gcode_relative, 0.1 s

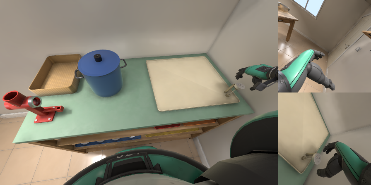R 349 -627 137, 3 -42 -90, 100 8 0, 65, tips 15 7 125, 24 86 125, 7 87 125, -10 40 66, -22 39 59. L 276 613 256, 83 46 -32, 48 -88 -1, 96, tips 15 12 123, 21 -106 124, 4 -106 125, -13 -107 122, -28 -104 102. Base. Camera 104 -14 542, 56 -11 -82, -18 -98 1

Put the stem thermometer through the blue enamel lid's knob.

T1 G91 G1 X0.2 Y-0.3 Z-0.7 A0.0 B0.0 C0.0 S64.6
